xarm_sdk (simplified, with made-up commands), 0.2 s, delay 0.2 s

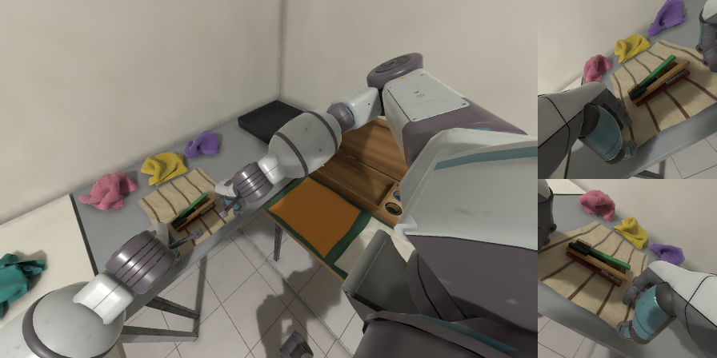R 543 -216 840, 1 0 -100, 100 0 1, 34, tips 21 31 153, 30 85 155, 6 85 155. L 542 8 840, 1 0 -100, -100 0 -1, 29, tips 22 -35 153, 30 -82 154, 6 -86 154. Base. Head -45 48. Camera 186 -56 1407, 47 -47 -74, -71 -71 0
right.set_servo_cartesian([543.4, -216.5, 839.9, 179.7, 0.2, 89.8])
right.set_gripper_position(242)
right.move_thumb(21.5, 30.8, 153.2)
right.move_index(30.0, 84.8, 154.7)
right.move_middle(5.6, 85.4, 154.6)
left.set_servo_cartesian([542.2, 8.4, 839.9, -179.7, -0.1, -90.2])
left.set_gripper_position(207)
left.move_thumb(21.6, -34.6, 152.5)
left.move_index(29.5, -82.4, 154.3)
left.move_middle(6.0, -85.7, 154.0)
base.move(0.0, 0.0, 0.0)
head.move(-44.9, 48.1)

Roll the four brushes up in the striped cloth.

right.set_servo_cartesian([540.0, -215.7, 828.0, 180.0, -0.2, 89.4])
right.set_gripper_position(244)
right.move_thumb(21.6, 30.7, 153.2)
right.move_index(30.0, 84.9, 154.7)
right.move_middle(5.7, 85.7, 154.6)
left.set_servo_cartesian([540.1, 8.0, 828.1, -179.7, -0.1, -90.2])
left.set_gripper_position(243)
left.move_thumb(21.4, -30.7, 153.0)
left.move_index(29.6, -85.5, 154.4)
left.move_middle(5.9, -85.1, 154.0)
base.move(-0.1, 0.0, 0.0)
